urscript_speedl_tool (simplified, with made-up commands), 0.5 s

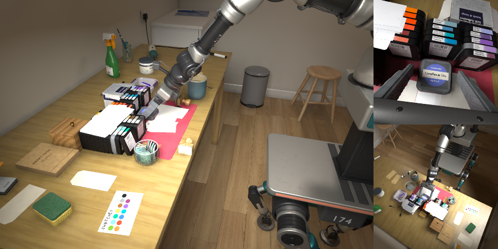R -147 519 893, -59 79 18, 24 -5 97, 98. Camera 542, 1 55 84, 100 -2 0

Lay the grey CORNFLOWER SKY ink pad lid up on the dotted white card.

speedl(in_tool([0.000, 0.000, 0.000, 0.00, 0.00, 0.00]), a=5)
rq_move(116)
